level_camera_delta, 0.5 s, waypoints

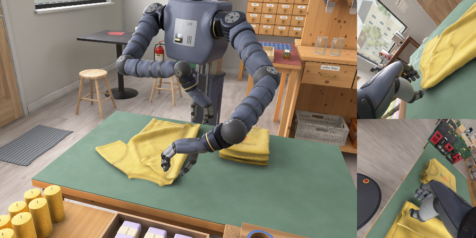R 109 527 1137, -11 99 3, 95 12 -28, 33, tips 14 23 125, 21 71 125, 4 71 125, -13 71 122, -27 74 109. L 8 528 761, -35 93 -8, 91 32 -27, 33, tips 15 -23 124, 21 -71 125, 4 -71 126, -13 -71 122, -27 -73 109. Base. Camera 583, 1 43 91, 100 -3 0

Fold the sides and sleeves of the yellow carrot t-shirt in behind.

R500488501500500499501t500499500i500501500m500500500r500500500l500501500 L502487500500500498501t500500500i500499500m500500500r500500500l500500500 B500500500
